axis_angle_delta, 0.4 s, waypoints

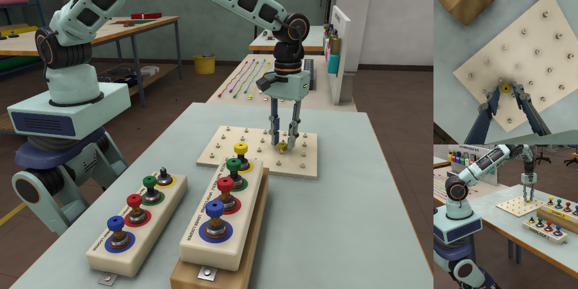R 618 45 904, 1 0 -100, -92 38 -1, 34. Base. Camera 661 -720 1277, -26 85 -46, 96 27 -3

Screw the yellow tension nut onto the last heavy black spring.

position: -0.1 0.0 -0.8
base: 0.0 0.0 0.0
